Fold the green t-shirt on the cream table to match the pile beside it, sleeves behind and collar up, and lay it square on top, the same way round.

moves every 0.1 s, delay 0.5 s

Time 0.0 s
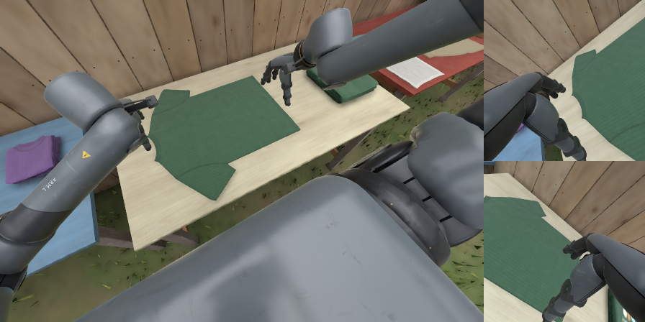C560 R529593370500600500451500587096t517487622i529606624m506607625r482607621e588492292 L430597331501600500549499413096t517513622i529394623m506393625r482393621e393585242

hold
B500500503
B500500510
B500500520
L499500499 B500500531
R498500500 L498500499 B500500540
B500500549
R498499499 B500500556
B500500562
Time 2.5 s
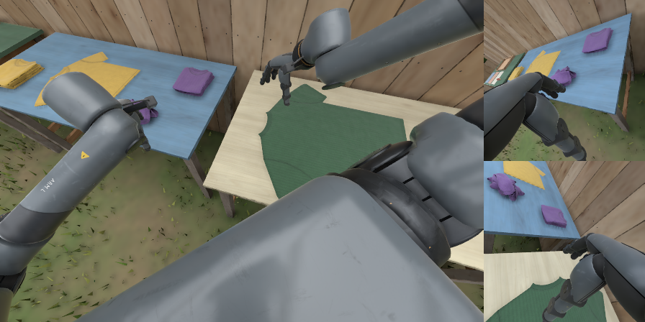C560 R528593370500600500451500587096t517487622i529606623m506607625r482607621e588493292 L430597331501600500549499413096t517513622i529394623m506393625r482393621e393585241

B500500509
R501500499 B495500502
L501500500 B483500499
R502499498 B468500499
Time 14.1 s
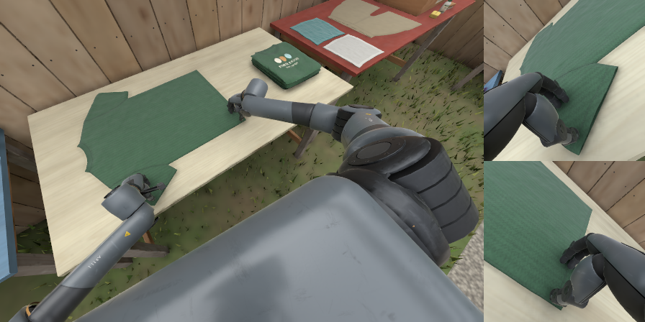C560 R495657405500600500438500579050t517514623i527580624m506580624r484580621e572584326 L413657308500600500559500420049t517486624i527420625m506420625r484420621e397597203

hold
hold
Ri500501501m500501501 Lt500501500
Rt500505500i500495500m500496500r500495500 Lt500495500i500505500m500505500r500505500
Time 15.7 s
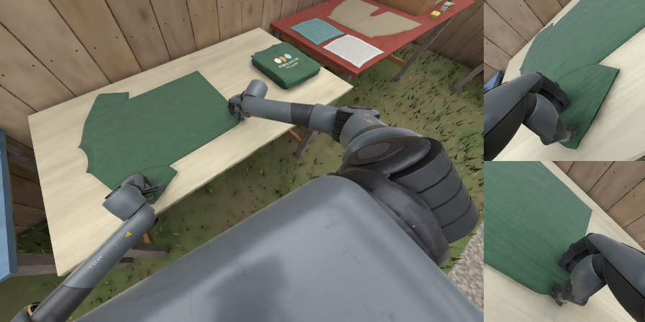C560 R495658406500600501438499578032t517520624i526570625m506569624r486568621e572585326 L413658308499600500559501419032t516479624i526430625m506431625r486432621e397597204

R501504499t501506500i499494500m500495500r501494500 L500505499t500495500i499508499m500505500r500505500
Rt501507500i499494500m500495500r501494500 Lt500494500m500505500r500506500
R501505500t500507500i499493500m500495500r501494500 Lt501494500i499506500m500505500r500506500
Rt500507499i499493499m500495500r501494500 L499504499t501493500i499506500m500505500r501506500
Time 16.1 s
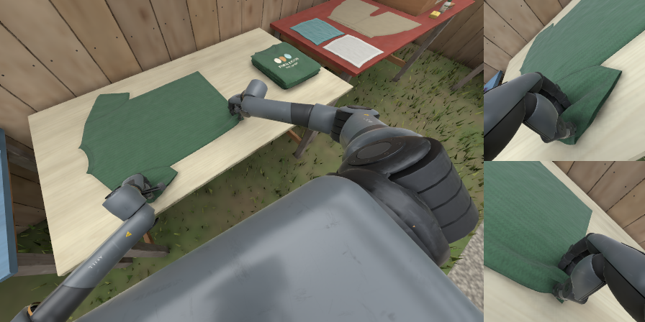C560 R494658406500600500438500578022t516525624i525564625m506563624r486561621e571585327 L413658308499600501559501419021t516475624i525436625m506437625r486438621e397597204

Rt500507499i499492499m500495500r501494499 Lt501493500i499507500m500505500r501506500
Rt500507500i499492499m500495500 Lt500493500i499508499m500506500r501506500
Rt500506500m500494500 Lt500493499m500506499
Rt500502499i500498499m500494499 Lt500492499m500506499
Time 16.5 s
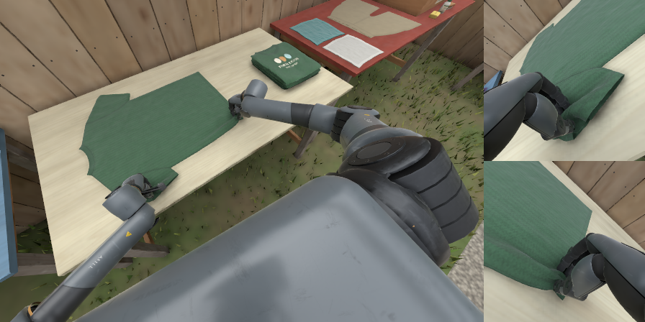C560 R494657406500600501438499578012t517530624i525559626m506558625r487554621e572585326 L413658308499600500559501419011t516470624i524442625m506442625r487444621e397597204

Rt501511497i499493498m500496498 Lt501484495i499509497m500504498
Rt503525491i499486494m500493496 Lt503471489i499517493m500508496
Rt505536484i498480490m500490494 Lt505461481i498523489m500511493
Rt505539482i498477489m500489494 L500504499
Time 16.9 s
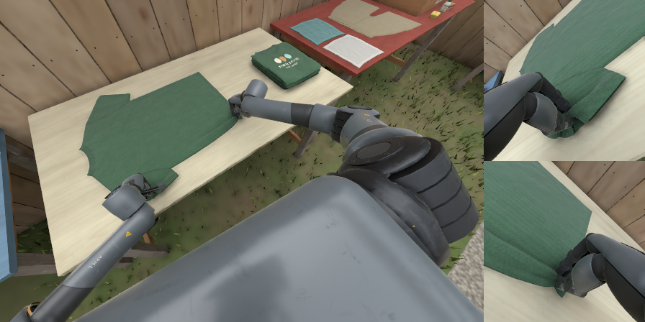C560 R494657406500600501438499578002t516535625i524553626m506554625r487548621e572585326 L413657308499600501559501419000t517465625i524448625m506448625r487451622e397597204

R501504500
Lt506463482m500512494
R501505500
L499505499
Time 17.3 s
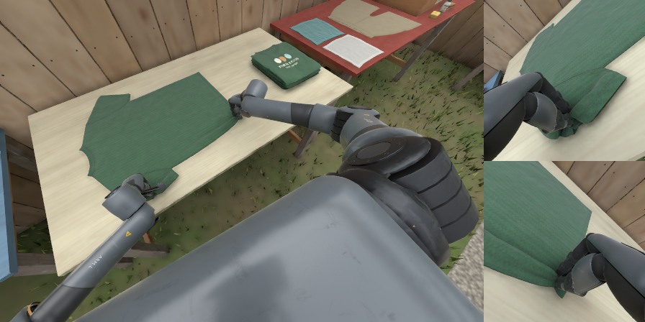C560 R494657406500600501438499578000t516536624i524553626m506552625r487547621e572585326 L413657308499600500559501419000t515463624i524449625m506449625r487453621e397597204

hold
L500504499
hold
R501504500
hold
L499505500
hold
L500504499
R500505500
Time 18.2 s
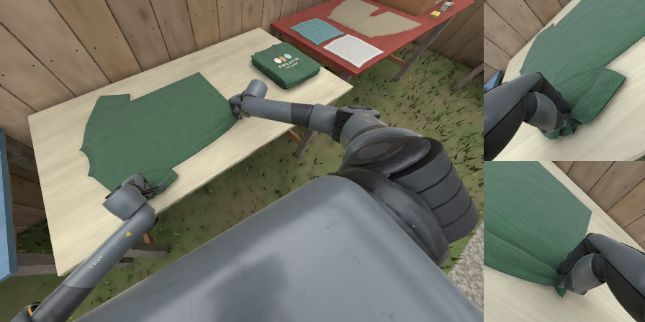C560 R495657406500600501438499578000t516536624i524553626m506553625r487547621e572585326 L413658308499600500559501419000t515463624i524449625m506449625r487453621e397597204

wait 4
R501504500 L499505499
hold
hold
hold
R501502500 L500502499
R502499499 L501499498
R502496498 L501496497
R503492496 L503493496
R505491494 L505491494
R506493492 L506492492
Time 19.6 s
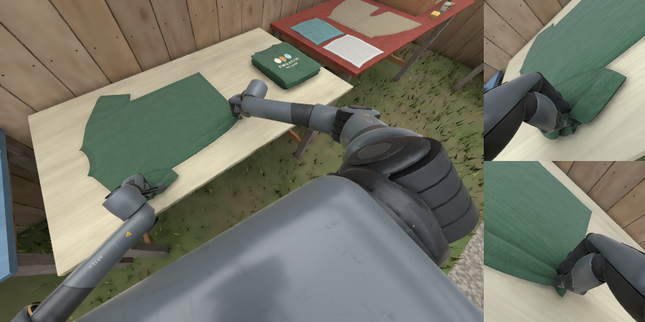C560 R495657405500600500438500578000t516536624i524553626m506553626r487547621e572585326 L413657308499600500559500420000t515463624i524449625m506449625r487453621e397597203

R508494490 L507494490
R508495488 L508496489
R509497488 L508497489
R507498490 L508497490
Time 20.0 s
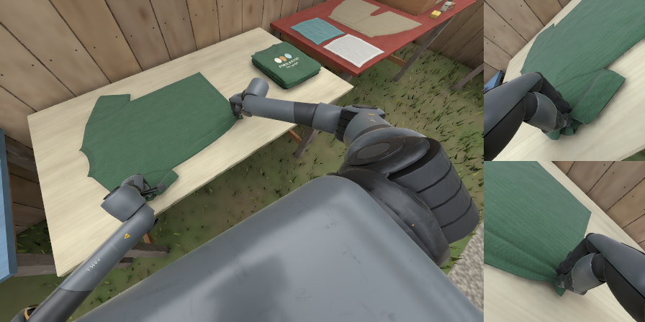C560 R497654403500600500438500578000t516536624i524553626m506553626r487547621e575583325 L415654305499600500559500420000t515463624i524450625m506449625r487453621e397596202

R506499492 L506499491
R505500494 L505500494
hold
L501501499
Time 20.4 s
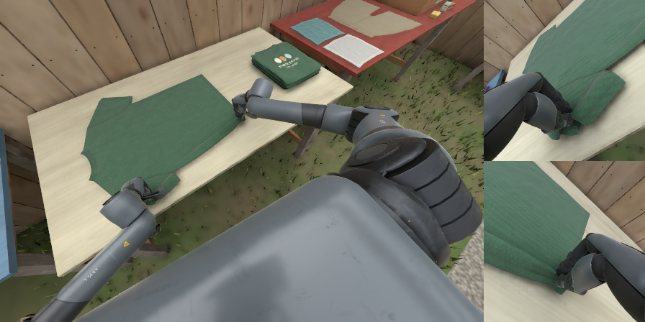C560 R500653399500600500438500579000t516536624i524553626m506553626r487547621e581582323 L418653301499600500559500420000t515463624i524450625m506449625r487453621e398596198

R500500500
L500500499
hold
hold
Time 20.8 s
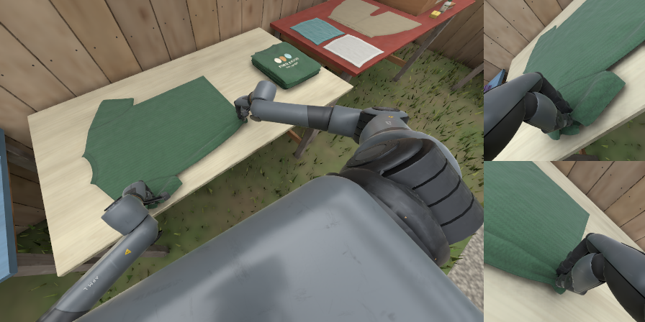C560 R502652397500600500438500579000t516536624i524553626m506553626r487547621e584581321 L420652299499600500559500420000t515463624i524450625m506449625r487453621e398596196

L500500500
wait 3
R502500497 L502500498
R504500495 L504500495
R505500493 L506499492
R506499491 L507499491e499497494
R508499489 L508499489
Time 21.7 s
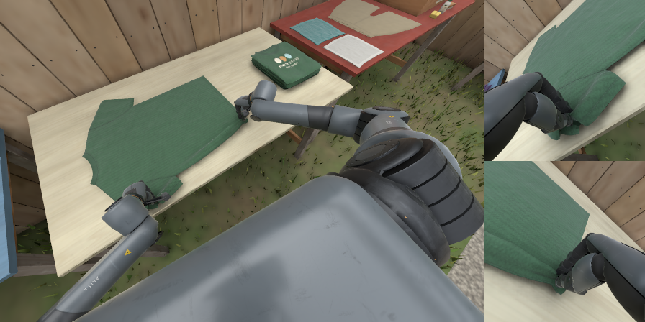C560 R502652396500600500438500579000t516536624i524553626m506553626r487547621e584581321 L420652299500600500559500420000t515463624i524450625m506449625r487453621e398596196

R510499487 L509499486
R511499484 L512499484
R513499483 L513499483
R513499482 L514498482
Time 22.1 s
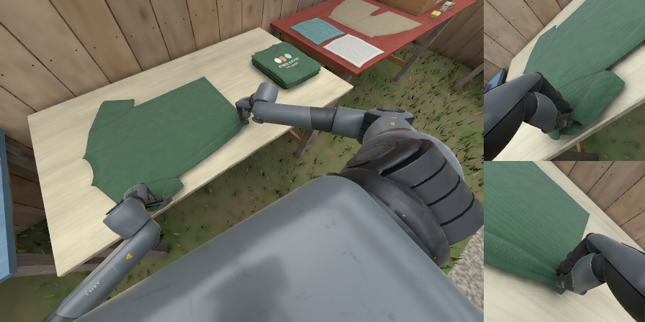C560 R504652394500600500438500579000t516536624i524553626m506553626r487547621e587581319 L422652296500600500559500420000t515463624i524450625m506449625r487453621e398595194

R513499483 L513499482
R512499484 L512499484
R511500486 L511499486e501497492
R509500489 L509499488
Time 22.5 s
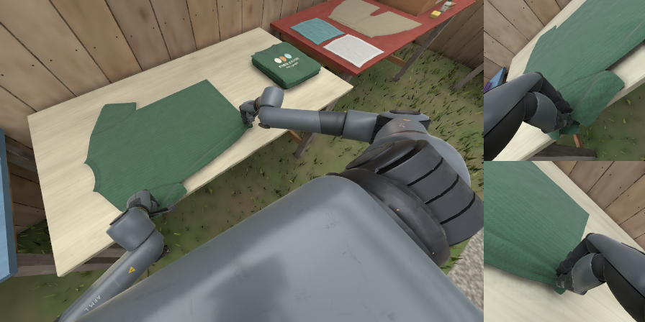C560 R510652386500600500438500579000t516536624i524553626m506553626r487547621e593578315 L428652288500600500559500420000t515463624i524450625m506449625r487453621e400595189

R506499491 L507500490
R505500493499499500500 L505500493
R504500494 L504500494
R503500497500500500500
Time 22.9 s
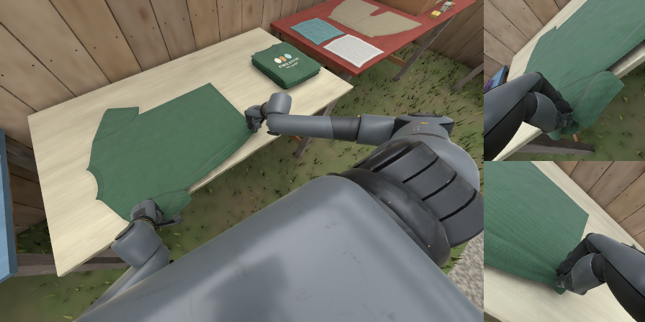C560 R514651380500600500438500579000t516536624i524553626m506553626r487547621e599575310 L433651282500600500559500420000t515463624i524450625m506449625r487453621e402594184

hold
R500500500 L500500500
hold
hold
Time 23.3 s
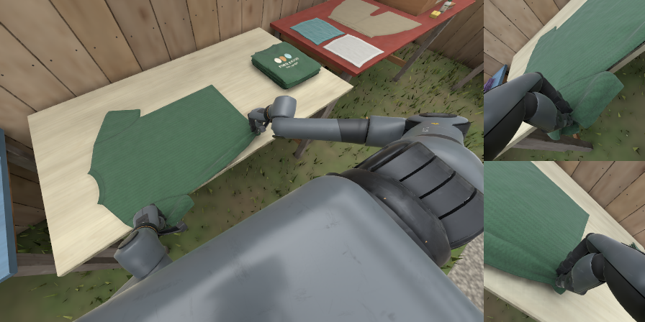C560 R516651377500600500438500578000t516536624i524553626m506553626r487547621e601573308 L435651278500600500559500420000t515463624i524450625m506449625r487453621e402593182

hold
hold
hold
hold
L500499500
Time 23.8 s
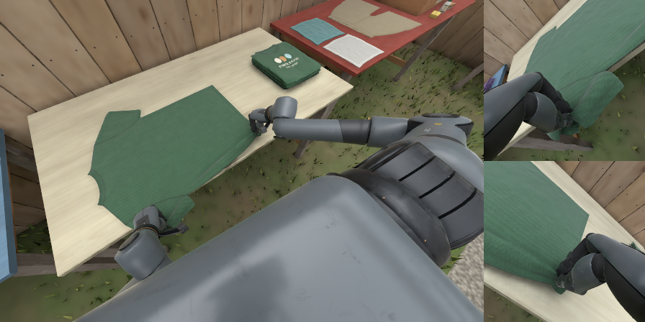C560 R517651376500600500438500578000t516536624i524553626m506553626r487547621e602573308 L435651278500600500559500420000t515463624i524450625m506449625r487453621e402593182

R500498500 L499495501
R499497501499500499500 L497490503499500499500
R499497502 L496487505
R499497502499500499500 L496487506499500499500
R499496502 L496487506
R498496501499500499500 L495486507499500499500
R498496502 L493485508
R498496503499500499500 L493485509499500499500e492497510
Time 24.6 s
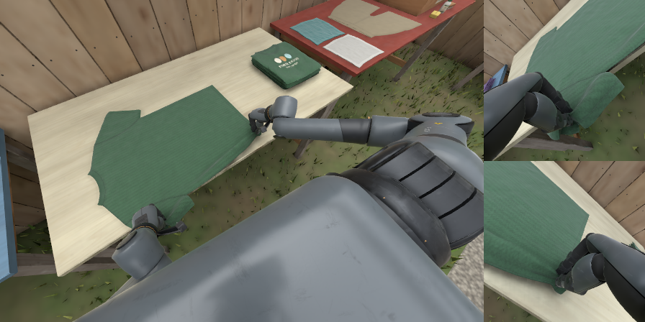C560 R516650377501600499438501578000t516536624i524553626m506553626r487547621e601572309 L435648279501600499559499420000t515463624i524450625m506449625r487453621e401593183

R498497503498500499500 L492486510
R498497503 L491485512498500499500
R498496503499500499500 L490485514
R498496503499500499500 L489485515499500499500
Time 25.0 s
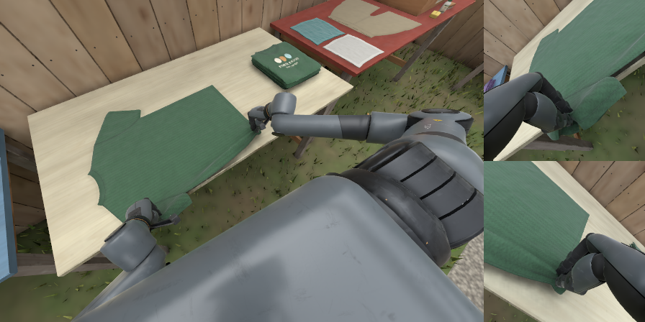C560 R516649378502600498438503578000t516536624i524553626m506553626r487547621e600571311 L433642282502600498559497420000t515463624i524450625m506449625r487453621e400592186

R497496504498500499500 L488485516499500499500
R496496505498500498500 L486486518498500499500
R495497506 L485487520498500499500
R496498506498500499500e494498508 L484488522499500499500
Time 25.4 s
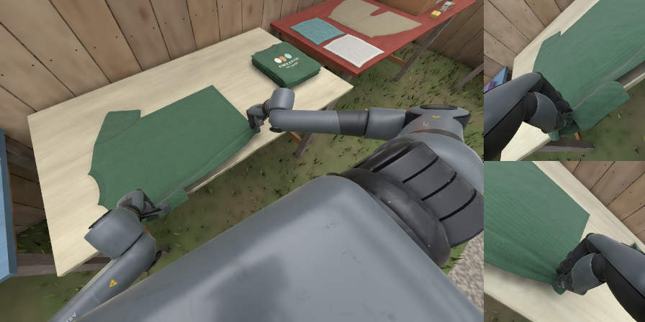C560 R515647379503600496438505578000t516536624i524553626m506553626r487547621e599571312 L429635287503600495559494420000t515463624i524450625m506449625r487453621e397592191

R496498506498500499500 L483490523499500499500e492496520
R495498506499500498500 L482492524498500499500
R495499506498500498500 L481495525498500499500
R495500507 L480498526499500498500
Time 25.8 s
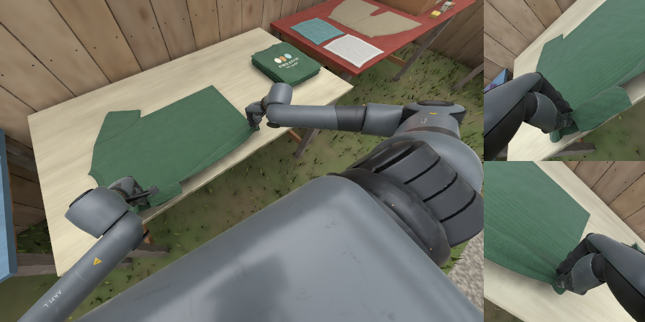C560 R514646381505600494438508578000t516536624i524553626m506553626r487547621e597571315 L423629295505600493559492420000t515463624i524450625m506449625r487453621e394592199

R495501507498500499500 L480500526499500498500
R496501507498500498500 L481502525498500499500
R495501507499500498500 L481505525499500499500
R495503506498500499500 L482507525499500499500
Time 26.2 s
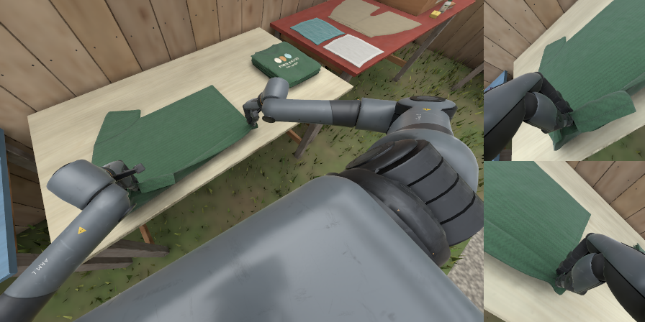C560 R512645383507599491438512578000t516536624i524553626m506553626r487547621e594571318 L415625305506599490559488420000t515463624i524450625m506449625r487453621e391591208

R496503506498500499500 L482510523499500499500
R496503506499500499500 L484512522499500499500
R496503506499500499500 L485513520499500499500
R496504505499500498500 L486513518499500499500
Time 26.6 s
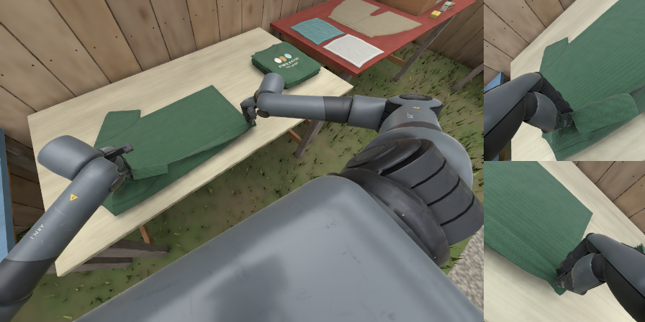C560 R510645386510599488438515577000t516536624i524553626m506553626r487547621e590572321 L407626316509599487559485420000t515463624i524450625m506449625r487453621e391590218

R497504504499500498500 L487515516499500499500
R498505504499500499500 L488515515499500499500
R497504504499500499500 L490515514499500499500
R497504503498500499500 L491515512
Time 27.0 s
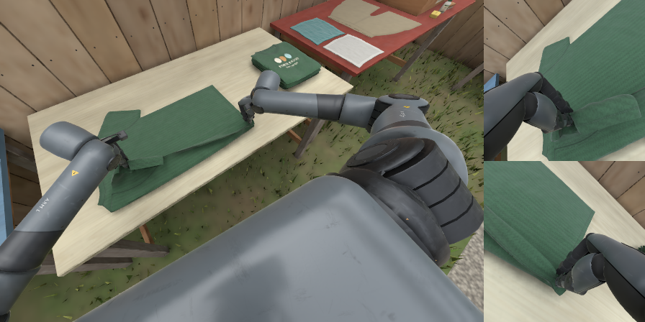C560 R508647389511598486439518577000t516536624i524553626m506553626r487547621e587574323 L399631327511598485558482421000t515463624i524450625m506449625r487453621e392590226

R498504503 L492515511499500500500
R498504503499500499500 L492515509499500499500
R498504502 L494514508
R499504502499500499500 L494513507500500500500
